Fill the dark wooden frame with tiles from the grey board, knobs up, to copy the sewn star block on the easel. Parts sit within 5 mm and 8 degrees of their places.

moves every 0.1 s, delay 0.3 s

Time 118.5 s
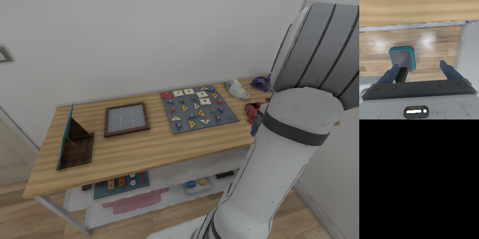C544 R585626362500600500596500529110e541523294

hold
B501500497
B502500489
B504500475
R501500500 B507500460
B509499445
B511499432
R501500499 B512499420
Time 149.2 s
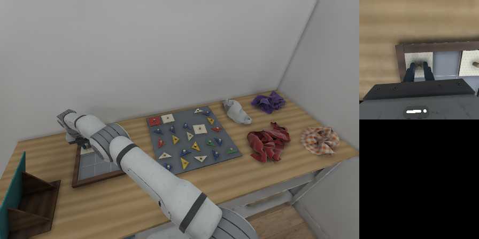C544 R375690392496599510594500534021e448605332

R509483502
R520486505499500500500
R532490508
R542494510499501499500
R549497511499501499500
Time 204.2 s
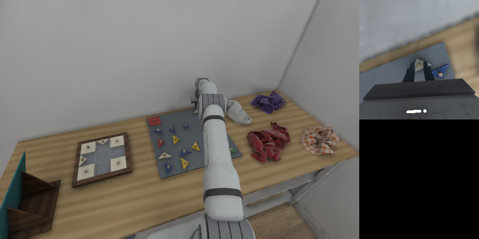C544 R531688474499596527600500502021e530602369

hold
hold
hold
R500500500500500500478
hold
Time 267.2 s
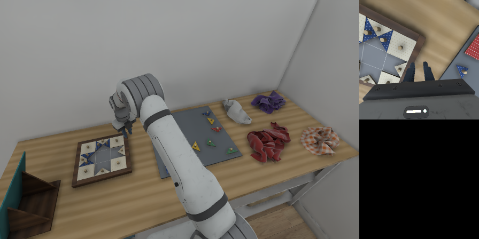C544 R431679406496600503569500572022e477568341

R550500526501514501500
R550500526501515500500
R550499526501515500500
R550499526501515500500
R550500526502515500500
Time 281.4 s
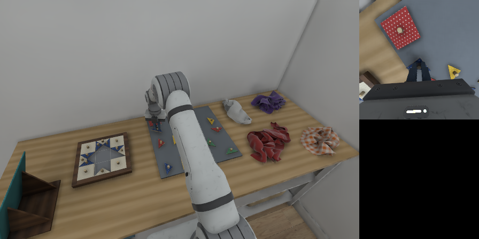C544 R466685423500600501600500492011e494572353

R463497466500489500500
R463499466500489500500
R462500467500489500500
R462501466500489500500
R463502466499489500500
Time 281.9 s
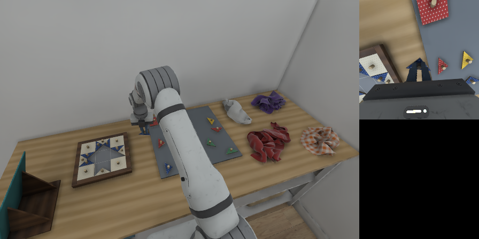C544 R449680408500600500599500512011e486564344

R464504466499489500500
R465506468500489501500
R469507472500489501500
R477507479500490500500
R486507487500492500500
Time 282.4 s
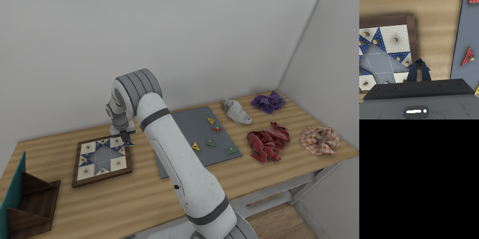C544 R429681389501600500595499533011e474562335

R493505494500495500500
R498503498
R500501500500499500500
hold
hold
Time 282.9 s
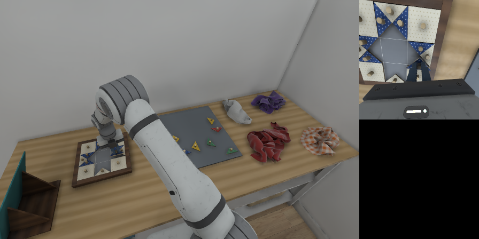C544 R418684379500600500588500547011e467564330

hold
R500503499
R499507499
R499509499
R500508499
R501506499
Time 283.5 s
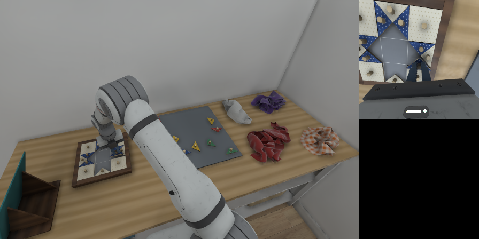C544 R418685379500600500588500548011e467565330

R501505500
R502504500
R502503500
hold
hold
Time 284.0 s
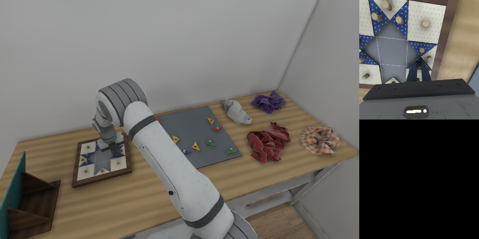C544 R418689379500600500588500548011e466567331

R501500500500500500511
hold
hold
hold
R500498500
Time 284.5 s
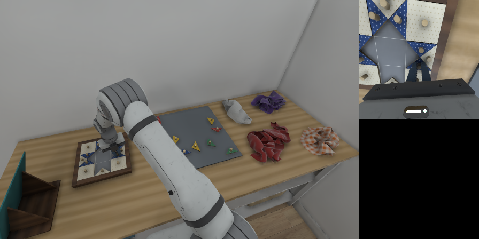C544 R419690379500600500588500548013e466567332

R500495500
R500490500
R500486500
R503484500500501500500
R509483500500502500500
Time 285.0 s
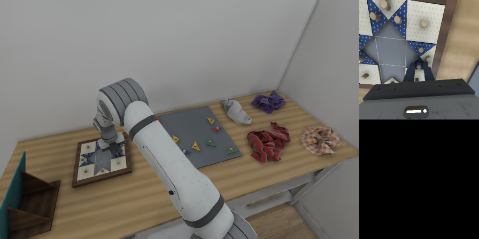C544 R419689379500600500588500548022e466567331

R520486501500503500500
R532490503500504500500
R543495504499504500500
R550498504500504500500
R554499504500504500500
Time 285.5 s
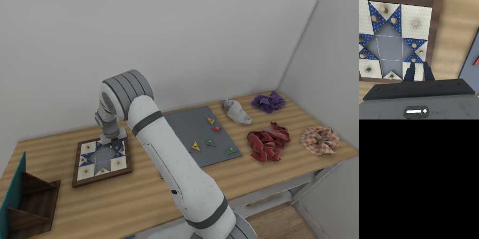C544 R425681379500600501589500545022e471560330

R554499504500504500500
R554500504500504500500
R554500504500504499500
R554499504500505499500
R554500505500505499500
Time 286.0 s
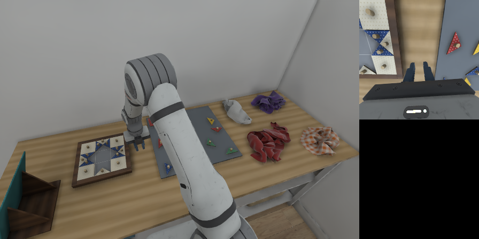C544 R452680382499600500592501538022e485551332

R554501505500504500500
R555503504500504500500
R553505504500504499500
R551508504500504499500
R544510504500504500500
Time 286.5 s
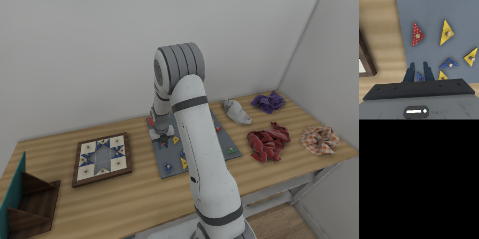C544 R482681384499600500595501530022e500546334

R534511502500504500500
R521509501500503499500
R509507501500502499500
R503504501
hold
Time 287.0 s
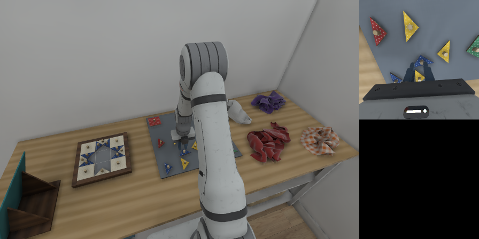C544 R505685386499600500597501523022e513547339

R500500500
hold
hold
R500503500
R500507499
R500510499
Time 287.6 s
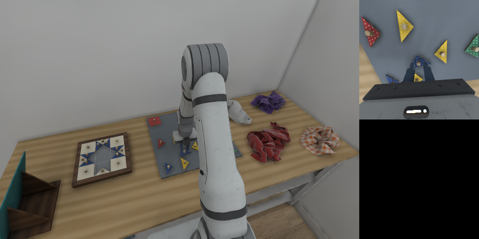C544 R506687386500600500598500522022e515548340

R500511499
R499509499
R499506500
hold
hold
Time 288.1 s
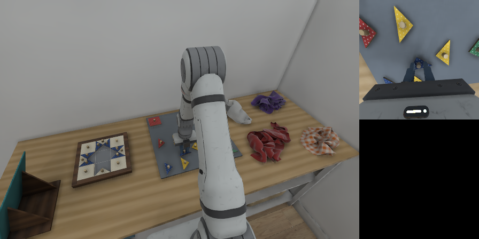C544 R506691386500600500598500522022e514551343

hold
R501500500500500500478
hold
hold
hold
hold
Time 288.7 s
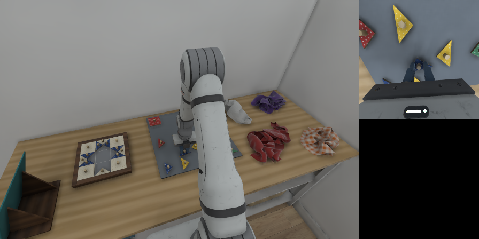C544 R506693386500600500598500522021e514552344

hold
R500497499
R500493499
R498487499500499500500
R496482500500496500500
R489479498500492500500
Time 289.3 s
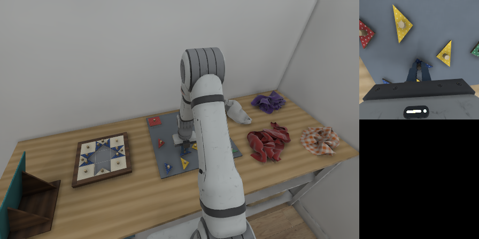C544 R506693386500600500598500522011e514551343

R480478495500487500500
R468482492500483500500
R459488490500481500500
R453494489499481500500
R451497489499481500500
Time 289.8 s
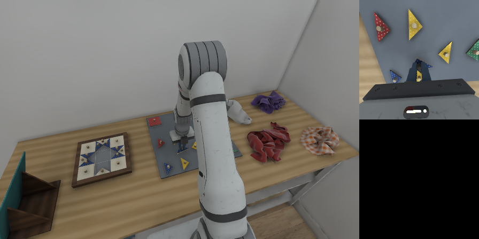C544 R501683385500600500594500533011e512545337

R451499488500481501500
R451500488500481501500
R451500488500481500500
R451500488500481500500
R452500488500482501500
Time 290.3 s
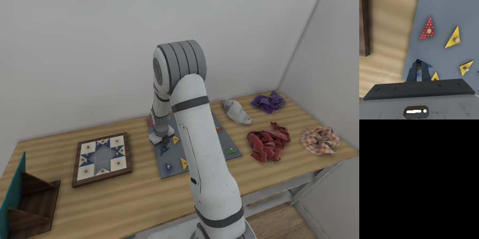C544 R477679379500600500577500564011e499544331

R452500488500482501500
R451500489500481500500
R451500488500481500500
R451500488500481501500
R452502488500481501500
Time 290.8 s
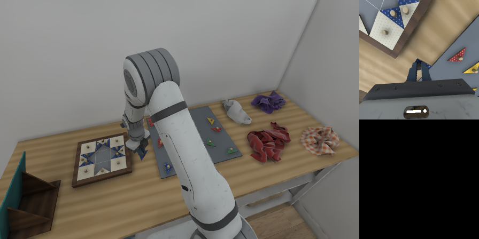C544 R453679373500600500553500585011e485548327

R452504489500481500500
R454507489500481500500
R460508491500482500500
R470508493500483501500
R481506495500486501500
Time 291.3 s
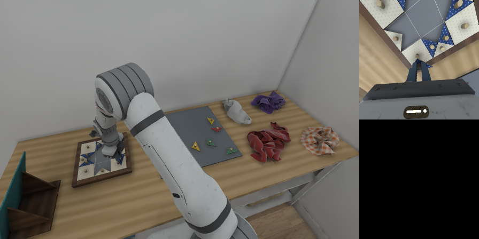C544 R424680366500600500516500599011e471554323

R491505498500492500500
R497502500500497500500
R500501500
hold
R501500500500500500500
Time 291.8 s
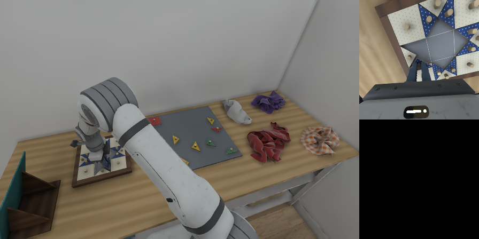C544 R410684363500600500489500599011e462561321

R500500500
R500502500
R500505499
R501508499500499500500
R501509500
R500508500
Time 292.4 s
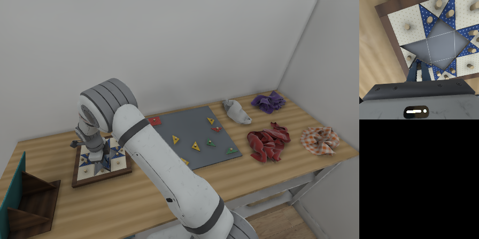C544 R410685363500600500488500599011e462562322

R500506500
R500504499
R501503499
R501502499
hold
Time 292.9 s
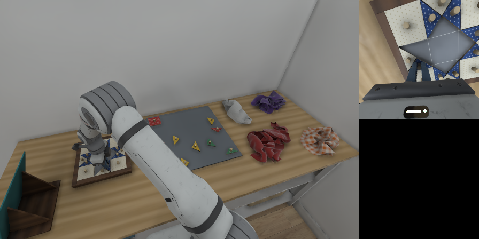C544 R410689363500600500487500599011e461564323

hold
R500500500500500500511
hold
hold
hold
R501499500
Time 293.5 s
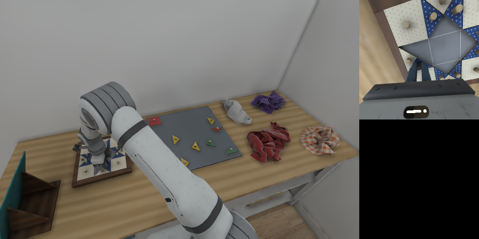C544 R410690362500600500487500599011e461564323

R501496500
R500492500
R500488500
R501485500500501500500
R506483500500505500500
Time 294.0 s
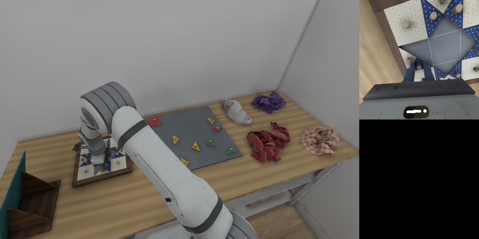C544 R410689362500600500487500599022e461564323

R514484500500508500500
R526488500500511500500
R538493499500514500500
R547496500500515500500
R552498500500514500500
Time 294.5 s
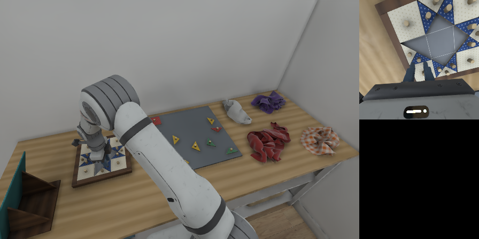C544 R412683362500600500491500600022e465558321

R554500500500514500500
R554500500500515500500
R554500500500515500500
R555500500500514499500
R555502500500514499500
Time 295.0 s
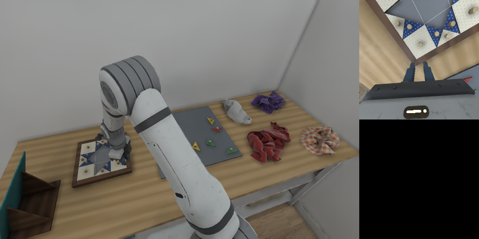C544 R438680362499600500519500598022e478548322

R554504500500514500500
R552507500499514500500
R548509500499514499500
R539511500500514499500
R528511500501512499500
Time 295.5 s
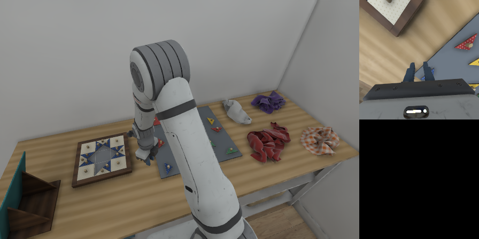C544 R467681363499600501545500589022e493542324

R515508499500508500500
R506505499500505500500
R501503500
hold
hold
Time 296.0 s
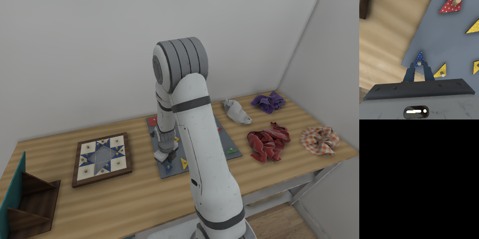C544 R486686363500600500564500577022e501542329

hold
R500503500
R500507500
R500510500
R500510500
R500508499
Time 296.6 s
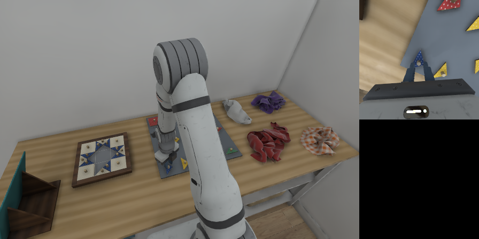C544 R486688363500600500566500575022e500543330

R500506499
R500503500
hold
hold
hold
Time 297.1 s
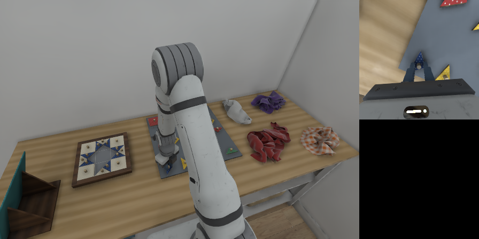C544 R486692362500600500566500575022e499546334

R500500500500500500478
hold
hold
hold
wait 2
R501497500
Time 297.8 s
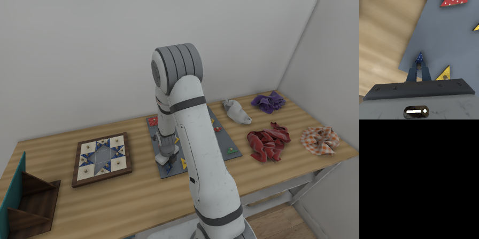C544 R486693363500600500566500575011e499547334

R501493500
R499488499
R495482499
R487479499
R476479499
R464483499
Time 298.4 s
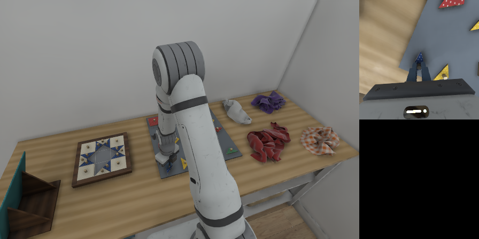C544 R486691363500600500566500575010e500545332

R453488499500499500500
R446493499
R444498498
R444500498
R443500498500499501500
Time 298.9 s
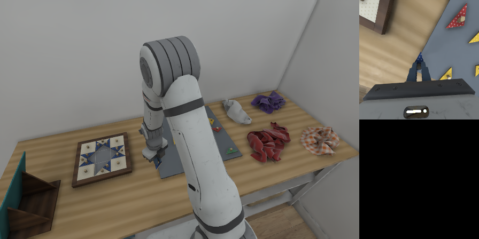C544 R471680362500600501565499576010e494540324

R444500498
R444500498
R444501498
R444502498500499500500
R445504498
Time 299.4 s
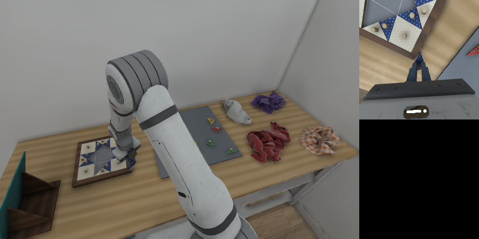C544 R440680361500600500564499577010e479547321

R447507499
R455508499
R466508499500499501500
R478506499
R489505500
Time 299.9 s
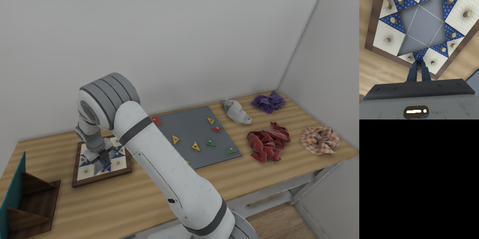C544 R410681360501600500564499577010e463558319

R497503500
hold
hold
hold
hold
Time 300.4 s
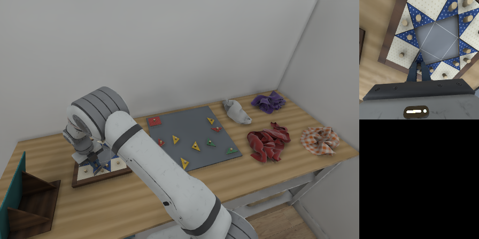C544 R399685359500600500563500578010e457565319

R500503500
R500507500
R500509500
R500508500
R500506499
R500505499
